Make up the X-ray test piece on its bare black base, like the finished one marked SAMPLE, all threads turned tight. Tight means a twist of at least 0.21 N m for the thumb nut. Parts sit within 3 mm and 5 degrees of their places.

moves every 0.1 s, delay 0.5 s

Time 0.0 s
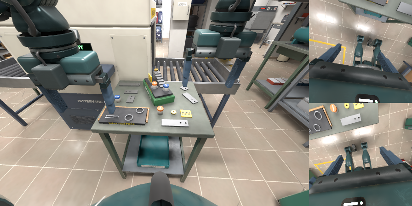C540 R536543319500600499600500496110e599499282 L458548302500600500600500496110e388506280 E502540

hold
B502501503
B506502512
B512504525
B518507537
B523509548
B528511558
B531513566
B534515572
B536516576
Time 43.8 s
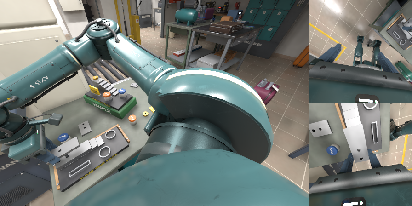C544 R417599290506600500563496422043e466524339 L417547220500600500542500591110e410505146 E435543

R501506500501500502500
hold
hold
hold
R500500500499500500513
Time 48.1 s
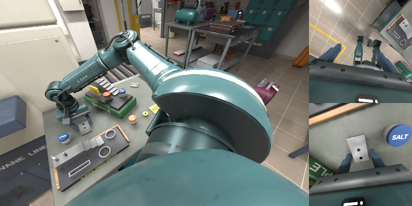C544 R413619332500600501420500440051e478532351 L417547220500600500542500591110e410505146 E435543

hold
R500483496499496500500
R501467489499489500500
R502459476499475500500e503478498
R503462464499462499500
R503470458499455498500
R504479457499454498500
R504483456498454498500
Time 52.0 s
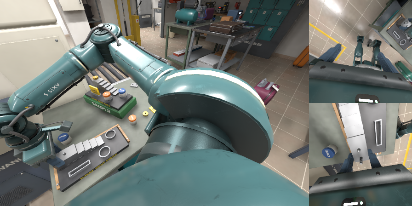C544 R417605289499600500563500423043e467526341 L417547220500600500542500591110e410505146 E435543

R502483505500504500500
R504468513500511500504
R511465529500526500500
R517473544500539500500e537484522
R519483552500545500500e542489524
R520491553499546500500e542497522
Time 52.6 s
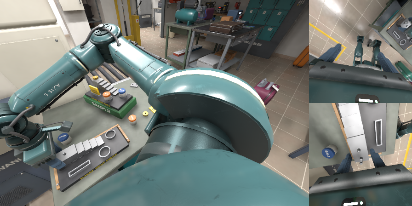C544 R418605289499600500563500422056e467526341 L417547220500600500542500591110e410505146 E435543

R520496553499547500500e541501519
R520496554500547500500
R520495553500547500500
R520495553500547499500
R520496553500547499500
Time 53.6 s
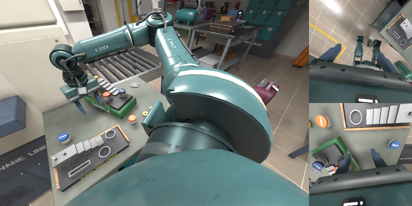C544 R435589337500600500430500429060e503521358 L417547220500600500542500591110e410505146 E435543

R520495552500546500500
R520495552500546500500
R520495552501547500500
R520496552501547500500
R520496552501546500500
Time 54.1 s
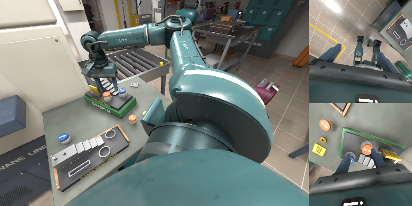C544 R445586365500600500400500507060e518524361 L417547220500600500542500591110e410505146 E435543

R519497552500546500500
R519503552501546500500
R518514550501544500500
R514535539501535500500
R509552526501523500500
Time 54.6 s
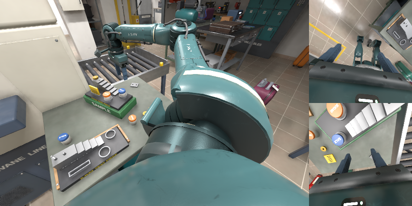C544 R456584393500600500440500580060e523527361 L417547220500600500542500591110e410505146 E435543

R504553513501511500500
R500542505
R499523501
R499508500
hold
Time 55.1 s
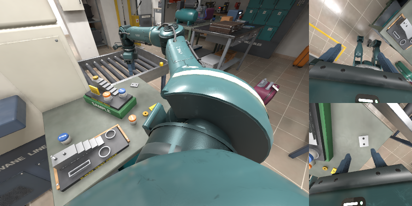C544 R465593417500600499510501599060e515530362 L417547220500600500542500591110e410505146 E435543

hold
R500500500500490500508
R499500500500479500500
R499501500500469500500
R498501500500462500500
R498501501500459499500
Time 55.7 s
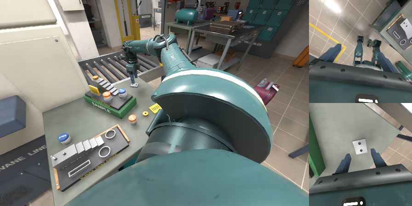C544 R465608419500600500516500599060e511537362 L417547220500600500542500591110e410505146 E435543

R499500501500458499500
R499500501500458500500
R499501501500458500500
R498501501500458500500e496499499
R498501500500460499500
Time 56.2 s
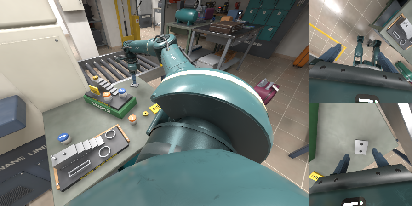C544 R465608419500600500475500597068e511538362 L417547220500600500542500591110e410505146 E435543

R499500500500467500500
R499501500500475500500
R500500501500487500500
hold
R500500500500499500500
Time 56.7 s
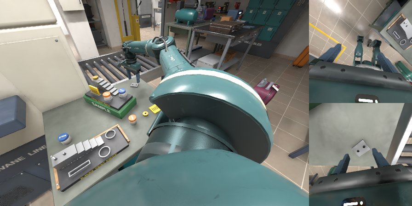C544 R464609420500600500415500552068e509539362 L417547220500600500542500591110e410505146 E435543

hold
hold
R499512500
R499523500
R500527500
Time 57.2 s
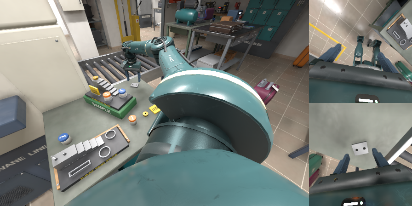C544 R464609420500600500402500518068e508539362 L417547220500600500542500591110e410505146 E435543

R500522500501501500500
R500513500
R500504499500500500500
hold
R500501500500500500474
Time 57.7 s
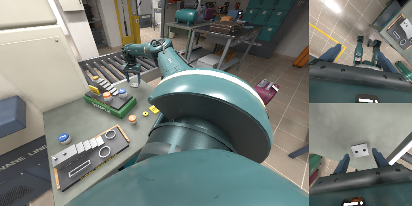C544 R463614420500600500401500517068e507541362 L417547220500600500542500591110e410505146 E435543

hold
hold
hold
hold
hold
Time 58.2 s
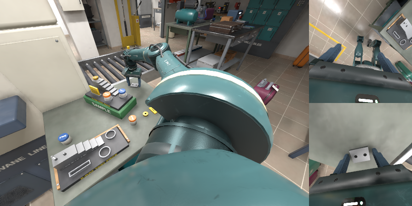C544 R464619420500600500402500517068e506544361 L417547220500600500542500591110e410505146 E435543

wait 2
R500485500
R500468500
R499451495500499500500
R497444487499498500500
R491448472499495500500
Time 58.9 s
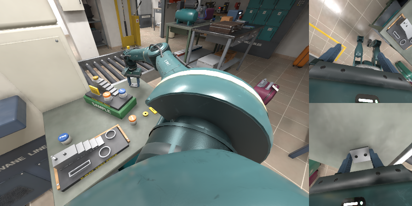C544 R464619420500600500402500518051e506544361 L417547220500600500542500591110e410505146 E435543

R485460458499492499500
R481476448499490499500e518487499
R479488442499489499500
R478495439498489499500
R478496438498488500500
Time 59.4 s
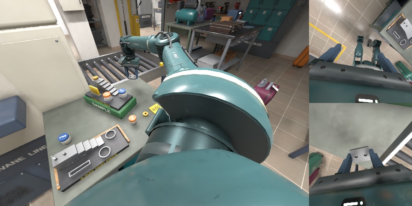C544 R462598416500600500401500515051e512536362 L417547220500600500542500591110e410505146 E435543

R478497438499488500500
R478497438499488499500
R477497438499488499500e482491499
R477497438498488499500e479489498
R478496438498489499500e474487496
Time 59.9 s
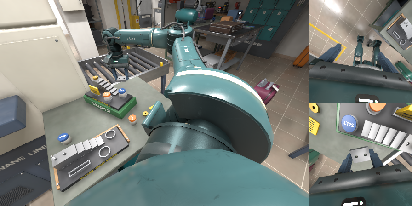C544 R452588387501600500400501496051e521530362 L417547220500600500542500591110e410505146 E435543

R478496438499489499500
R477496438499488500500
R478497438499488500500
R478496439499489499500
R478496439499489499500e456487482
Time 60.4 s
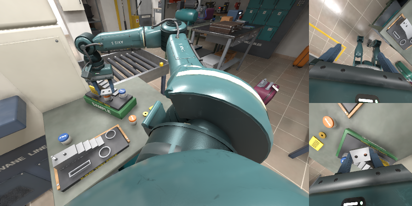C544 R441586355503600499403502475051e515526361 L417548220500600500542500591110e410505146 E435543

R478497438499488499500e455487478
R479498439500488500500
R479507441500489500500
R481517447499490500500
R487526464499493500500
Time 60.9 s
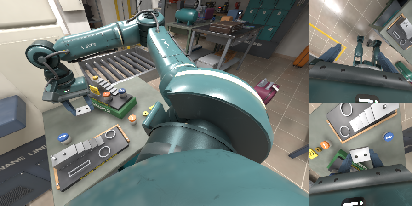C544 R430584323505600499411504455051e496520356 L417547220500600500542500591110e410505146 E435543

R493528482500496500500
R497519495
hold
hold
hold
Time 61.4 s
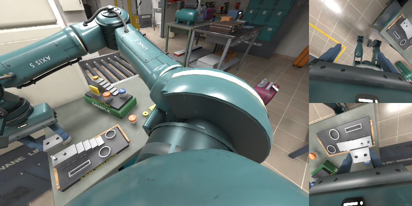C544 R419588293506600500422504438051e472518343 L417547220500600500542500591110e411505147 E435543

R500503500
R500507500
R500509500500501500500
R500508500
R500505500
hold
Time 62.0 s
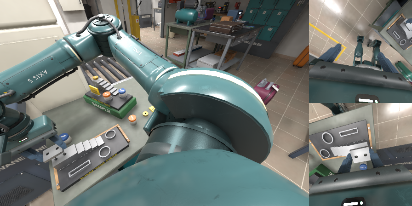C544 R418594290506600500423504437051e467521340 L417547220500600500542500591110e410505146 E435543

hold
hold
R499508500
R498515500500500501500
R498514501500500504500
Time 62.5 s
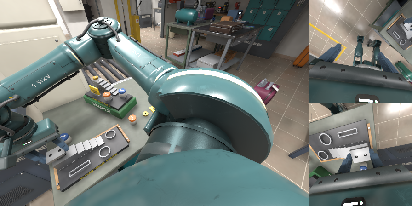C544 R418598290506600500422504437051e467523340 L417547220500600500542500591110e410505146 E435543

R499508501500500506500
R500503500501500505500
hold
R500500500500500500500
hold
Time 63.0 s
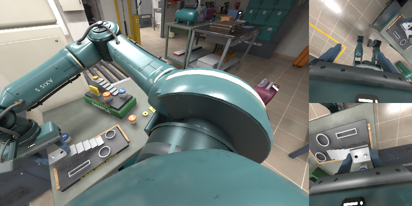C544 R418602290505600500422504437051e466525340 L417547220500600500542500591110e410505146 E435543

R500500500500500500513
hold
hold
hold
hold
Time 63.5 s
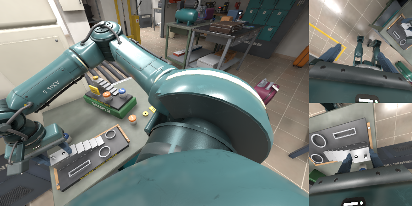C544 R418603290500600500422500437051e467525341 L417547220500600500542500591110e410505146 E435543

hold
R502483502500498500500e505488501
R506468506500494500500
R522472519500481500500
R539487534500467499500
R549500544500459499500
R551507546500456499484
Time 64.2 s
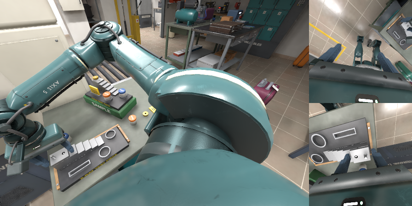C544 R418603290500600500422500437064e467525341 L417547220500600500542500591110e410505146 E435543

R551510545500455499500
R551511545500455499500e570516519
R552511546500455499500
R552511546500456499500
R551511545501456499500
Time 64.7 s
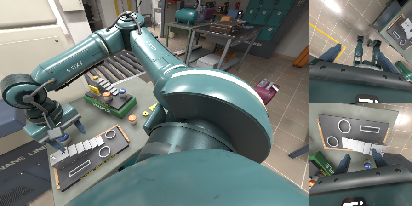C544 R432594303499600500455500411064e485522352 L417547220500600500542500591110e410505146 E435543

R550510544501457499500
R549510543501457499500
R549511543500458499500
R541515536500465499500e547522475
R529519526501475499500
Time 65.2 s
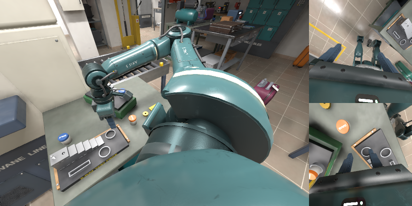C544 R459599326499600499534499406048e524532362 L417547220500600500542500591110e410505146 E435543

R515514514501486499500
R506506506
hold
hold
R500511499
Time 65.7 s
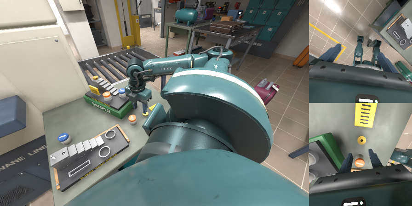C544 R484605348499600499588500453048e558546351 L417547220500600500542500591110e410505146 E435543

R501522498
R501525499
R500521500
R500512500
hold
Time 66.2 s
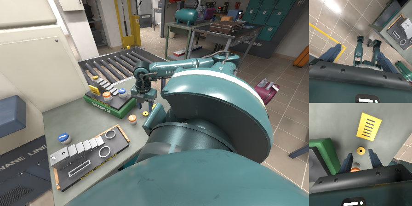C544 R488609351500600500593500464048e562548349 L417547220500600500542500591110e410505146 E435543

R500502500
R500502500500500500472
hold
hold
hold
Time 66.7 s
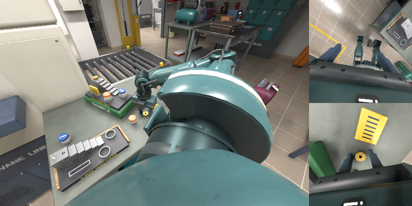C544 R488618351500600500593500464048e560546350 L417547220500600500542500591110e410505146 E435543

hold
hold
hold
hold
R498485498500498500500
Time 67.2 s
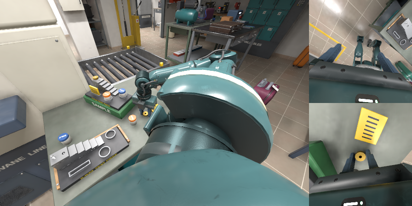C544 R488618351500600500593500464029e560546350 L417547220500600500542500591110e410505146 E435543

R494467495500495500500
R484454486500485500500
R472452476500474499500
R461464467500464499500
R455479462500457500500
R452490459500454500500e434473520
R451493458499454500500e430471514
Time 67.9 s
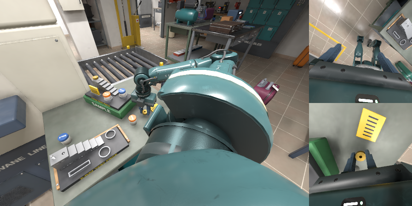C544 R487612350500600500594500467028e561546349 L417547220500600500542500591110e410505146 E435543

R452494459499454500500
R452494459500454500500
R451494458500454501500
R451494458499454500500e433484485
R452494458499454500500
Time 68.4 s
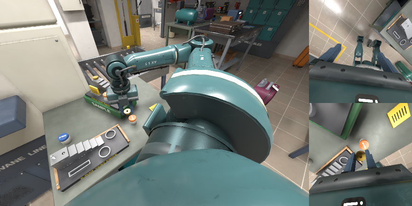C544 R467596333500600501595499532028e536536360 L417547220500600500542500591110e410505146 E435543

R452494459500454501500
R452496459500454501500
R454499461500456500500
R462506468500464500500e459505472
R473512478500475501500e473504479
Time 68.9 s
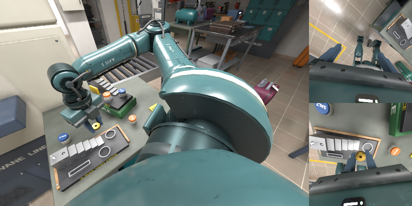C544 R442593311501600500538499592028e498525358 L417547220500600500542500591110e410505146 E435543

R486510490500487501500e487505490
Re496503497
R500500501
hold
R500500500500500500500
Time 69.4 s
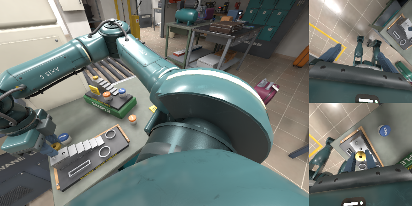C544 R419592291501600500461500592028e470525343 L417547220500600500542500591110e411505147 E435543

hold
R500502500
R499504500
R499507500
R499508500
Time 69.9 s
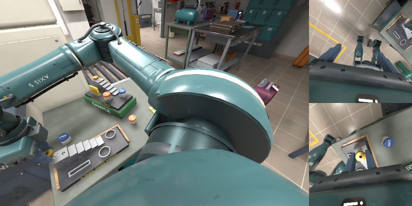C544 R415595288500600500451500587028e466526340 L417547220500600500542500591110e410505146 E435543

R500507500
hold
hold
R500500500
hold
R500501500
